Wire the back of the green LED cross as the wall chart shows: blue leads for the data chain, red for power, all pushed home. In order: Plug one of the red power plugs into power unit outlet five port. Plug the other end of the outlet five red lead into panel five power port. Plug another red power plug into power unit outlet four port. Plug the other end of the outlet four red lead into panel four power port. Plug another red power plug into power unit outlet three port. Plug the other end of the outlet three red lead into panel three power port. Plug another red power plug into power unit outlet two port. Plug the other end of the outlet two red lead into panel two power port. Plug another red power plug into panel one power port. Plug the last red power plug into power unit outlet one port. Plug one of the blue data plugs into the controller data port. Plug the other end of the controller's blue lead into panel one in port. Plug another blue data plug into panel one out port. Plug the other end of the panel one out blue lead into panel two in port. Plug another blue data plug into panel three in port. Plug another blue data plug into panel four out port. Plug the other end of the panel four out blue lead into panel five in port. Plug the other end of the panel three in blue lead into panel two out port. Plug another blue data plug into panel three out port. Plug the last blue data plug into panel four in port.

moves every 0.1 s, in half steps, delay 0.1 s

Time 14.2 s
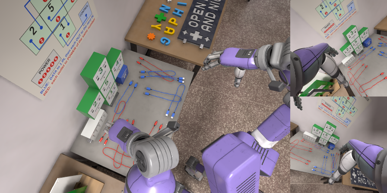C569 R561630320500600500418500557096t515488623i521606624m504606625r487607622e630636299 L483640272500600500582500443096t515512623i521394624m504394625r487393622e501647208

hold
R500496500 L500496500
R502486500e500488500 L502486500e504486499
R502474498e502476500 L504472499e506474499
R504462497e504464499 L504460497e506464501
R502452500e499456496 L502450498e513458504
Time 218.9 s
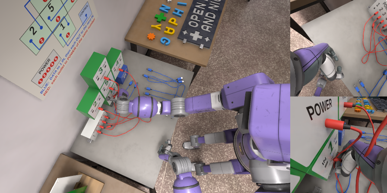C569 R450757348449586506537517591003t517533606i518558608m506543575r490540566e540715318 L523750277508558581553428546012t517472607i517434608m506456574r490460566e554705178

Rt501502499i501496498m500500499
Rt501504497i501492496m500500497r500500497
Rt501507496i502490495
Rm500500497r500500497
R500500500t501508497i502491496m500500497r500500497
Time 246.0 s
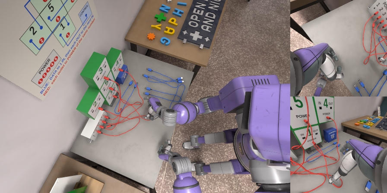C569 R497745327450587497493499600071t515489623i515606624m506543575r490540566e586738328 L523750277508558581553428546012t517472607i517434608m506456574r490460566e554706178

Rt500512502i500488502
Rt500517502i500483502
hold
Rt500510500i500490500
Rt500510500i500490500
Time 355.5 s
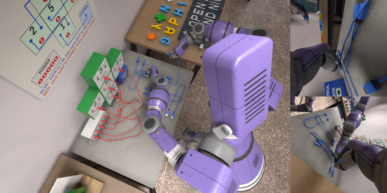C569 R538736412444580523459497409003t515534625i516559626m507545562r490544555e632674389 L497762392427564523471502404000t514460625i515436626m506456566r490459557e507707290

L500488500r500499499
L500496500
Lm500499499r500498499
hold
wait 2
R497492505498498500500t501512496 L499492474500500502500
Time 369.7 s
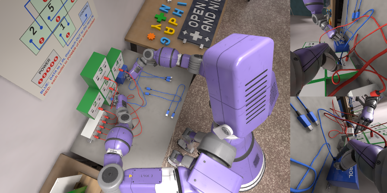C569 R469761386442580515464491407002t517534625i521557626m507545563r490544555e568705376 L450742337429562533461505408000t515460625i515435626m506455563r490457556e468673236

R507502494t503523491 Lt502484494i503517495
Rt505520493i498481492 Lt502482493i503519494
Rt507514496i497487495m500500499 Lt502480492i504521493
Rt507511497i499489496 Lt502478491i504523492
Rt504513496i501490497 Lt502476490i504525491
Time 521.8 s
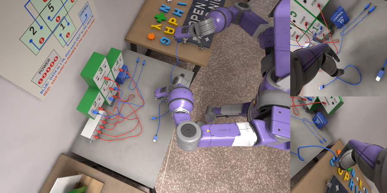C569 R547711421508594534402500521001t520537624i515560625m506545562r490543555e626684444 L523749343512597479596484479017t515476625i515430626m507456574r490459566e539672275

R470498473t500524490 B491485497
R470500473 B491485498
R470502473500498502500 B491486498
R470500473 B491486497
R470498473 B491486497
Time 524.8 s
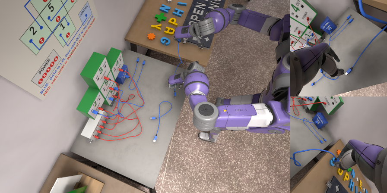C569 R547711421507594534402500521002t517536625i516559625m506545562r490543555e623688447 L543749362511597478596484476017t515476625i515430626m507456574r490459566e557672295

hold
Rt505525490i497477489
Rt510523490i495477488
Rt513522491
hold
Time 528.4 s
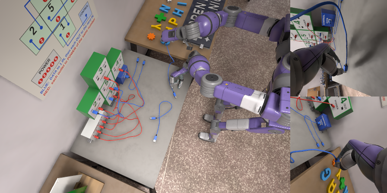C569 R529715424500587550400500500001t514536624i515560625m506545562r490543555e615686441 L546761367501567426600502502013t515473625i515434626m507456574r490459566e576691338

L478498494506462501500e526520519
L482498493504470501500e522512520
L491500496502482502500
hold
Rt503524490 L498500500
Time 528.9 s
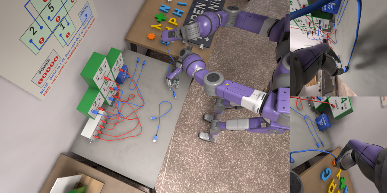C569 R529716424500587550400500500001t514536624i516560625m506545562r490543555e615686441 L542761366519570431596502528013t515473625i515434626m507456574r490459566e581695342

hold
hold
hold
hold
L505514487
L509528476500498500500e497526474
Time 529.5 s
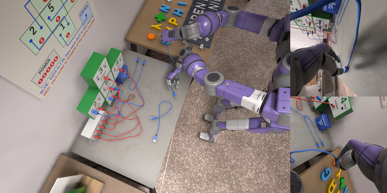C569 R529715424500587550400500500001t514536624i516560625m506545562r490543555e615686441 L542761366518570431596502527013t515473625i515434626m507456574r490459566e581695342

L508536468
L507534472
Rt504525490 L506528478
L505520487
hold
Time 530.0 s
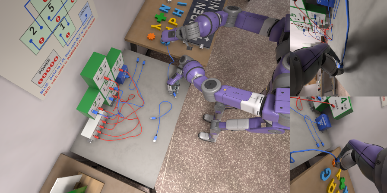C569 R529715424500587550400500500001t514537624i516560625m506545562r490543555e615686441 L544769360519570431596502528013t515473625i515434626m507456574r490459566e580701336

hold
L500504500
Lt502500500
hold
Rt504524490i504477490 Lt502496500i500504500
Rt504523491i504478491 Lt502494500i501506500
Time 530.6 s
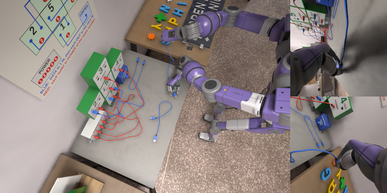C569 R529715424500587550400500500001t515537624i516560625m506545562r490543555e615686441 L544770359519570431596502528013t513473624i515434626m507456574r490459566e581702336

Li501507500
Rt507521491 Lt501494500i501508499
Ri502479491 Lt501495500i501509499
Rt507521492i503480492 Lt501495500i501509499
L502504500500500498500t501494500i501509499
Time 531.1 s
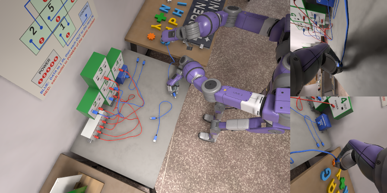C569 R529715424500587550400500500001t515537624i516560625m506545562r490543555e615686441 L544770359519570431596502528005t514467625i515438627m507456574r490459566e580702336

Lt501498499i501507498
Lt501491497i502513496m500500499r500500499
Lt503483493i504520492m500500497r500500497
Rt501521491 Lt503478491i505525489
Lm500500497r500500497
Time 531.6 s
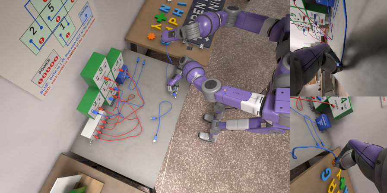C569 R529715424500587550400500500001t518536624i516560625m506545562r490543555e615686441 L544770359519569430596502528000t514464624i516441627m507456573r490459565e581701336

L504504501i504525489m500500497r500500497
L502490502m500500497
L502476500m500500497r500500497
L500462500t502482494i502521491m500500497
L500456500t503489497i500515495m500500497r500499497e471470488
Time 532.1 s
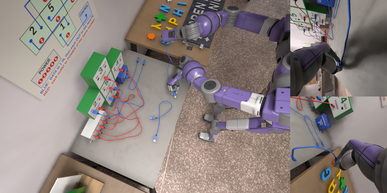C569 R529716424500587550400500500001t517536624i516560625m506545562r490543555e615686441 L545767359519570431596502528000t514463624i519442626m507456568r490459560e579701335

L500462500t504491498i499512496m500500497r500499497e474464495
L500474498t505489497i499513496m500500497e482470500
L500486500i500511496m500499498r500499498
hold
Lr500499499
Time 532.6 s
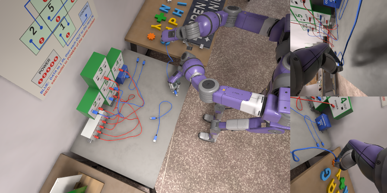C569 R529715424500587550400500500001t517536624i516560625m506545562r490543555e615686441 L545759359519570431596502528001t515466625i516443626m507456563r490458556e574694333

Rt501521492 Lt502488496
hold
hold
hold
hold
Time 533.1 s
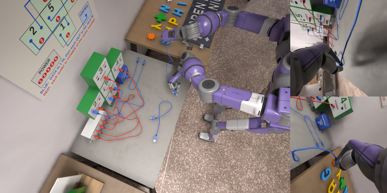C569 R529715424500587550400500500001t516536624i516560625m506545562r490543555e615686441 L544759359519570431596502528002t516465625i516442626m507455563r490457555e574694333

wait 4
L500498500502500502500
R503498495500496500500 L502490502512504508500t501488496e479484478
R508496490502490502500t500521492 L506478501524510516500e464476452
R513494483502484502500 L510466498533516524500t500487496i502513496e456470431
R514494481504480501500 L514458499542518526500t501485495i503515495e455458428
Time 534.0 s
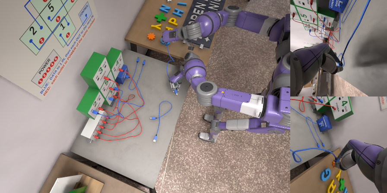C569 R530715423497586551400499495001t516536624i516560625m506545562r490543555e616686442 L545757360510578439597506524002t515465624i516442626m507455563r490457555e570691328

R517494482504480501500 L516456499544522528500t502483494i503517493e461458428
R516492480502480502500 L516454499546524527500t502481493i503519492e466454433
R516494480502480502500 L516460497544526526500t503479492i503521491e474456442
R514492481503480504500 L514460497544526526500t503477491i504523490e480462443
R515492483503480504500 L512462498542528524500
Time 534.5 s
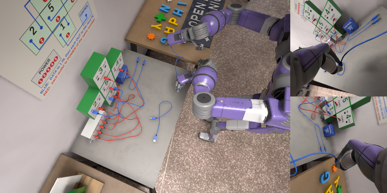C569 R534713418486584552403498477001t514536624i516560625m506545562r490543555e620686445 L548746361478595476596525509001t514465624i517443626m507455563r490457555e560680309

R517494482502480502500 L512462498542530524500
R516494480502478502500t504521492 L512464498540532525500t505478492e496494431
R516492480503478504500 L512464498539532523500
R516492480503480504500 L510464498537534521500
R517492482503480504500 L508466498537536521500t508479492e507496425
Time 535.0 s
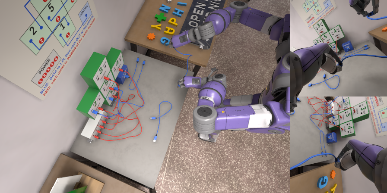C569 R538711413473582550409496458001t514536624i516560625m506545562r490543555e625686449 L550736362457588520589544495000t512463624i519443626m507455563r490457555e558676293

R517492482502478502500e517490515 L508466498537538521500e518510409
R514492481503480504500e517490515 L508466498535538520500e528522398
R514492481501480504500 L506464499530538518500e537522399
R515496485500482502500 L504470501526536517500e539520410
R510494490500486502500 L502476500521530514500t508478492e530506437
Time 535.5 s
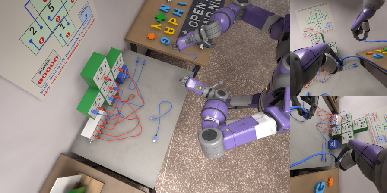C569 R541709408462580546419495442001t514536624i516560625m506545562r490543555e629685452 L552726363457569559576562483000t513464624i519443626m507455563r490457555e563678270

R507496493500490502500 L502486500514520509500
L500494500507510505500t508481493i500520492m500500499
Lt507487496i499514495
Lt505489497i500511497
Lt501489496
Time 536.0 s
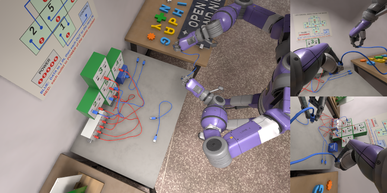C569 R542708406459580544422494437001t514536624i516560625m506545562r490543555e631684454 L553723364461561569570568479001t519465625i516442626m507455562r490457555e567679261

hold
Lt499489496i502512496
B500501500
B502503499
R500500498 B503507497
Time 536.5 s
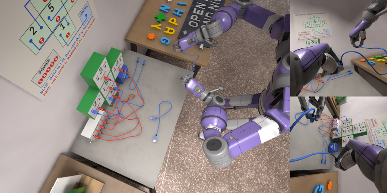C569 R542708406459580544422494438001t514536624i516560625m506545562r490543555e631684453 L552723364461561569570568479001t518465624i516442627m507455562r490457555e567679261

Rt505521492 B505511495
B506514494
Lt499489497 B508517492
B509521491
B511524490
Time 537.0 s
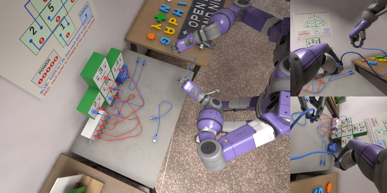C569 R539708403460580545421494439001t516536624i516560625m506545562r490543555e629684449 L548722361463561570570568478002t517465624i516442626m507455562r490457555e561679258

B512526489
B513528487
B514531486
B516534485
B516535485
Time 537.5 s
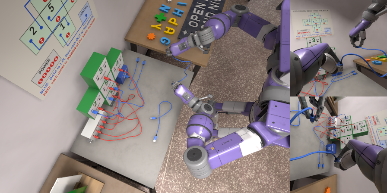C569 R530708398462580547418494443001t516536624i516560625m506545562r490543555e623684440 L538722354466561572568568475002t516465625i516442626m507455562r490457555e547679251

B517536484
B518538483
Rt502521492 B518539483
B518540483
B519541482
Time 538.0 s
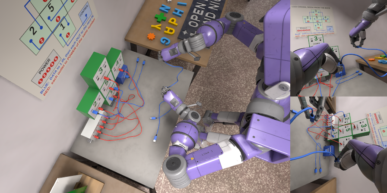C569 R519708390465580549415494448001t516536624i516560625m506545562r490543555e614684427 L523723347470561574567568471002t516465625i516442626m507455562r490457555e527679244

B519539483
B519539483
B518539483
B517539483
Lt500488496 B517537483
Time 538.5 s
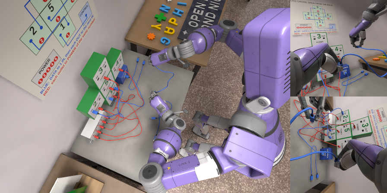C569 R506708383468580551412494453001t516536624i516560625m506545562r490543555e603684414 L508723339475561575565568466002t516465625i516442626m507455562r490457555e505679236

B517536484
B516535485
B515532486
B514529487
B513527488
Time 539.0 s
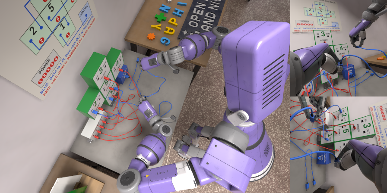C569 R494708377471580553409494458001t516536624i516560625m506545562r490543555e593684403 L494723334479561577563568463002t514465624i516442626m507455562r490457555e485679231

B511525489
B509521491
B508518492
B507515494
B506512495
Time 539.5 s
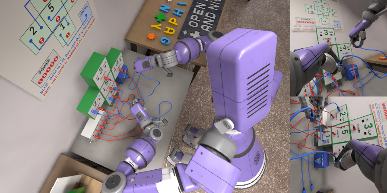C569 R487708374473580554408494462001t516536624i516560625m506545562r490543555e586684396 L485723331482561577562568461002t514465624i516442626m507455562r490457555e472679228

B504508496
B502505497
Rt501521491
hold
hold
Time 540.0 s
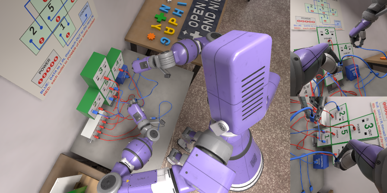C569 R485708374473580554407494463001t516536624i516560625m506545562r490543555e584684393 L483723330483561578561568460002t514465624i516442626m507455562r490457555e467679228

hold
hold
hold
hold
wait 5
R496496493500490502500 L494492499509498513500
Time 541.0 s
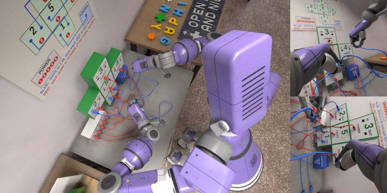C569 R485708374473580554407494463001t515536624i516560625m506545562r490543555e584684393 L483723330483561578561568460002t514465624i516442626m507455562r490457555e467679228

R493492485501478504500 L487482496517498525500
R492488479499466504500 L482474493526496536500t503487496i502513495e512532487
R489486476499460504500 L476470493531496543500t503485495i503515494
R487486474499456506500 L474470493534496548500t503483494i503517493
R486488472499456506500 L473470495535498550500t503481493i503518493
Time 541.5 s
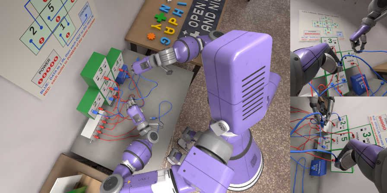C569 R483706369460579547418492444001t515536624i516560625m506545562r490543555e586682394 L478717329469542585544586474001t515465624i516443626m507455562r490457555e469684226

R487488474497458507500t503521492 L471470498534500548500t503479492i503520492e500516520
R487486476497458505500 L467472498534502546500t503477491i504522491e497510527
R491490484498468502500 L462482506525502534500e497506527
R491492487498478502500 L455492511517502523500e499504527
R496498493 L447504519509500513500e499504527
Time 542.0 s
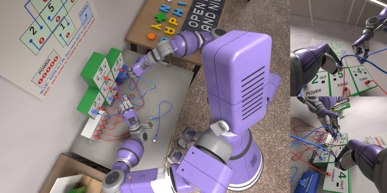C569 R479702362442577528444488418001t515536624i516560625m506545562r490543555e587679395 L470708329460501592505600501001t514464624i516443626m507455562r490457555e469688231

R500500498498496500500 L441512522t504481493i503520492e499504527
L442514524t504483494i502518493e497502527
L445512521t504481493i501520492
L458510517t505479492i499522490
L474506511t506478491
